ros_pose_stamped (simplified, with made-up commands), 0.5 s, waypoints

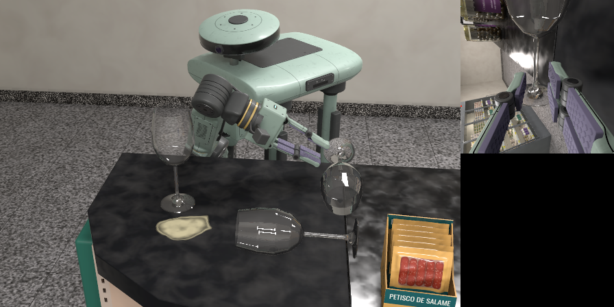R 405 606 1357, -62 64 -46, 36 -29 -89, 26. Camera 1208 1377 1955, -53 -70 -48, -79 61 -2
pose: {position: {x: 0.4050, y: 0.6057, z: 1.3566}, orientation: {x: -0.782, y: -0.341, z: 0.182, w: 0.489}}
gripper: {position: 0.0261}

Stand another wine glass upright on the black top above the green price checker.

pose: {position: {x: 0.3658, y: 0.6407, z: 1.3326}, orientation: {x: -0.773, y: -0.344, z: 0.208, w: 0.490}}
